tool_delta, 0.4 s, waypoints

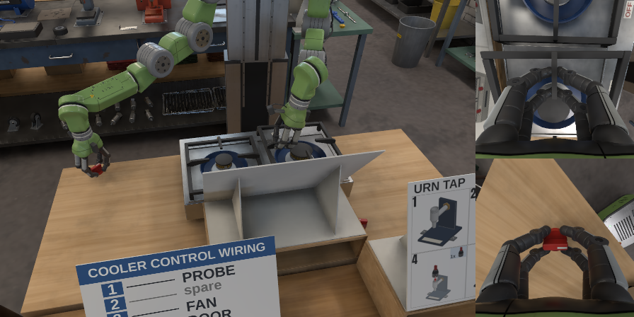R -503 834 886, 0 100 0, 57 0 82, 13, tips 19 -13 145, 18 16 145, -18 17 145, -18 -15 145. L 136 709 867, -25 97 -4, -17 0 98, 1, tips 19 8 145, 18 -9 146, -18 -3 145, -18 3 145. Base. Camera 880, 0 66 75, 100 1 0

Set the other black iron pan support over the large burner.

R500500500500499500487t498526487i503461476m502462477r502538477 L497501503503490503499t499474484i500540471m500532475r500467474 B500501500
